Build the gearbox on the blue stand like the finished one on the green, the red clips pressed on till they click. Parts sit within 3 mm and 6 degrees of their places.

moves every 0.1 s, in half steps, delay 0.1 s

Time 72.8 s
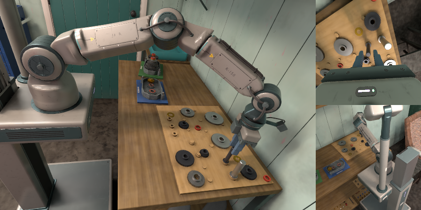C536 R587618348500600500484500401030e512532385

R500520500
R500510500
hold
hold
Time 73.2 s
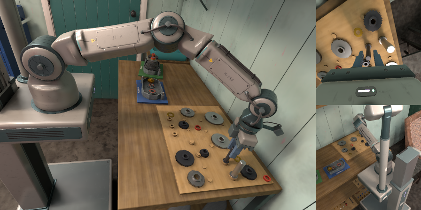C536 R587621348500600500484500401030e512533385

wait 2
R500500500498500499470
hold
R500500500500500500500
hold
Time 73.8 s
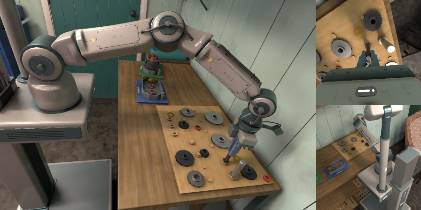C536 R587621348500600500484500401014e512533385

R500486500
R498464504
R488446519500496500500e484464524
R471440544500492500500
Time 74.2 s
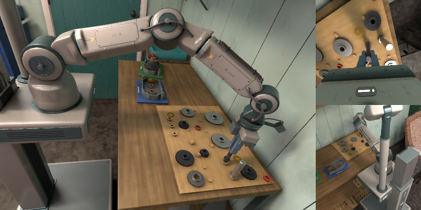C536 R586615350500600500485500401014e510529387

R456454568500488500500
R448472582500484500500
R443488589500482500500
R442494591499480502500
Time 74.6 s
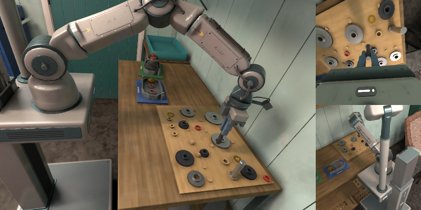C536 R577608364501600500494500400014e503518397

R442494591499480502500e451460560
R443494589500480500500e451464555
R443496589500478500500e449464548
R443494589500478500500e450464542
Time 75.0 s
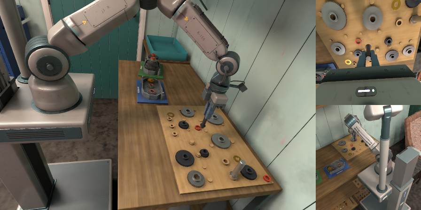C536 R563607386501600500512500401014e490506412

R443494589501478503500e449468539
R443496589501476503500
R443496589500476500500
R443494589500478500500
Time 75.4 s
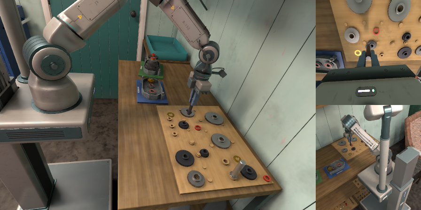C536 R551607405500600500529500404014e478500420

R442494591500478500500
R443496589500476500500
R443496589499476502500e450486531
R443494589500478500500e450490531
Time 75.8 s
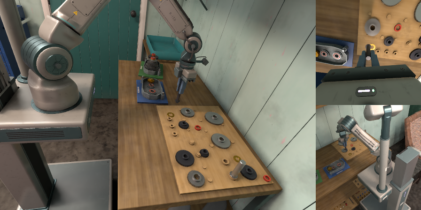C536 R539606425500600500545499411014e467495426

R443496589500478500500e452490526
R443494589502478501500e456492523
R444494587502478501500
R443496589500480500500
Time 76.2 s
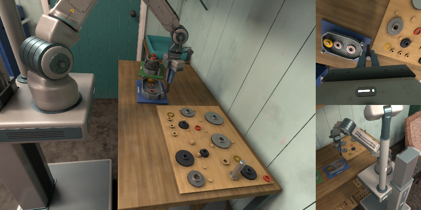C536 R527605444500600500559500419014e457493431

R443498589500482500500
R445500590500482500500
R447508584500482500500
R450522577500484500500
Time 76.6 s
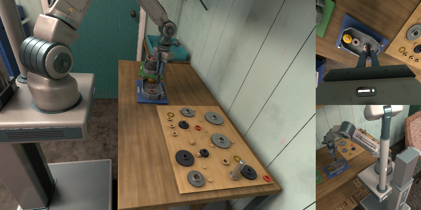C536 R516605461501600500569499427014e451493435

R463534556502490501500e486524533
R480538533502494501500e495524526
R493530512
R499514502
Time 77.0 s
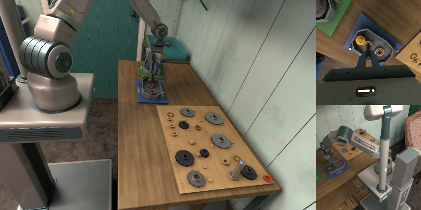C536 R510613472500600500574500432014e448499442

hold
hold
R499506497
R499512497
R499514497
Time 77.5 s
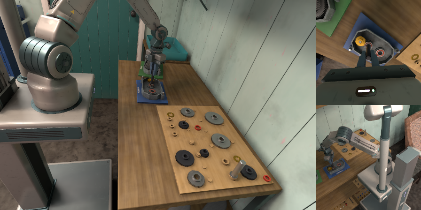C536 R510614472500600500573500432014e448499442

R500512500
R500516500
R501518498
R501512498
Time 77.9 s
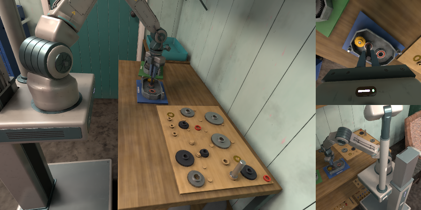C536 R510618472500600500573500432014e449501443

hold
hold
R500506500498500499510
R500506500498500499509
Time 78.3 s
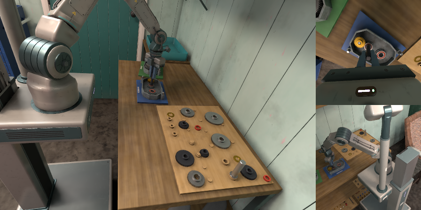C536 R510618472500600500573500432014e449501443

hold
hold
hold
hold
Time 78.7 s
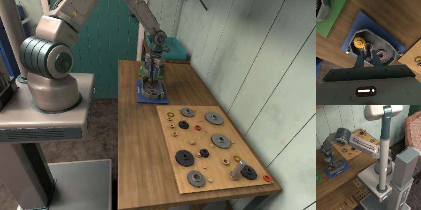C536 R510619472501600500573499432023e449502444

hold
R501472498
R501444498500500500510
R506418490502504501500
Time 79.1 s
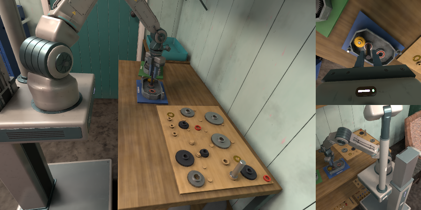C536 R510613472501600500573499432025e448499441

R515410476500510500500
R530420450500514500500e492464462
R543442429499516502500e507472464
R553468414499518502500e523482466
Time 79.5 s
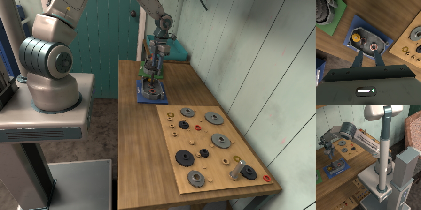C536 R516596462500600500567500426033e447491433

R557486407500518500500e531490472
R557500405500520500500e535498478
R557508405500520500500
R559512406500522500500
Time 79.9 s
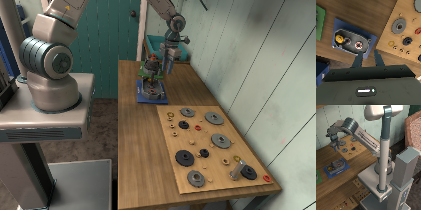C536 R528596442500600500555500417033e454490427

R557512405500522500500
R557512405498522499500
R557512407498522499500e550518484
R557512407500524500500e552522485
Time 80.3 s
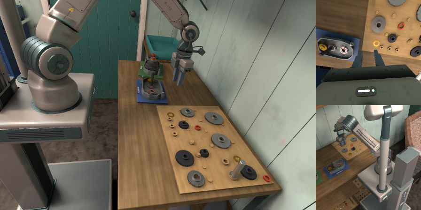C536 R540598421500600500541500409033e465492423

R557512405500524500500
R559510406500524500500
R558510407500524500500
R557512407501524498500
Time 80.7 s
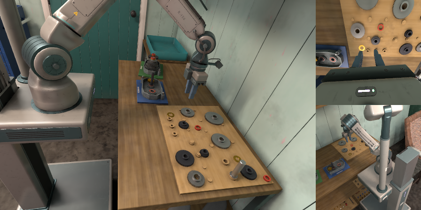C536 R553600400499600500523500403033e478498417

R557512405499524497500e557534468
R557512405498524499500e557540468
R558512407500522500500e560542460
R557512405500522500500e559544453
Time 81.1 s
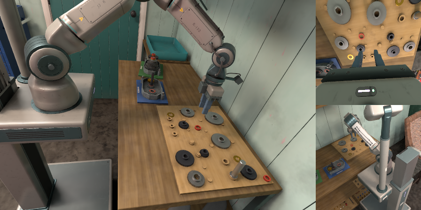C536 R565603380500600500506500400033e491506409

R557512405500522500500e555546447
R557512407501520498500e553550442
R559512406501520498500
R557512405498520499500
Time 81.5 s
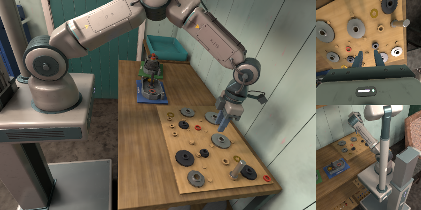C536 R575605362500600500492500400033e500514400

R557512407498518499500
R555512410501516498500
R550512417501512498500
R537516437501508498500
